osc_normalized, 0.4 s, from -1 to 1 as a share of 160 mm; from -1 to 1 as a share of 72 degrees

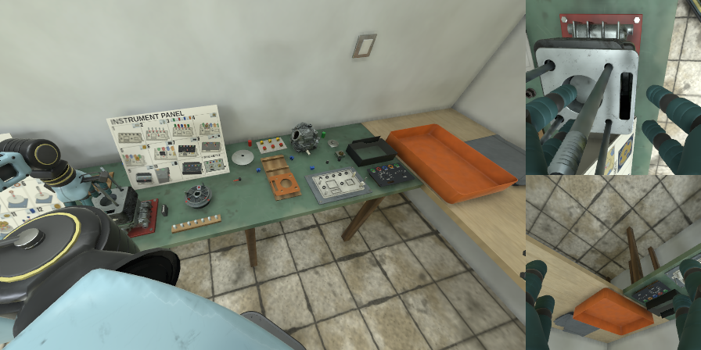R 418 -340 1138, 34 0 -94, 0 100 0, 112, tips 19 -66 131, 19 66 131, -19 66 131, -19 -66 131. L 134 635 960, 6 7 -100, -69 -72 -9, 60, tips 19 36 131, 19 -40 131, -19 -38 131, -19 36 131. Base. Head 31 49. Camera 118 41 1461, 56 34 -75, 52 -85 0

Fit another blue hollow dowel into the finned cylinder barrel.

[0.000, 0.000, 0.000, 0.000, 0.000, 0.000, -1.00, 0.000, 0.000, 0.000, 0.000, 0.000, 0.000, 0.000, 0.000, 0.000, 0.000, 0.000, 0.000, 0.002, -0.003, 0.493, 0.000, 0.000, 0.000, -0.01, 0.000, 0.000, 0.000, 0.000, 0.016, -0.007, 0.000, 0.007, 0.001, 0.000, 0.000, 0.000, 0.000, 0.000, 0.000, 0.000, 0.000]
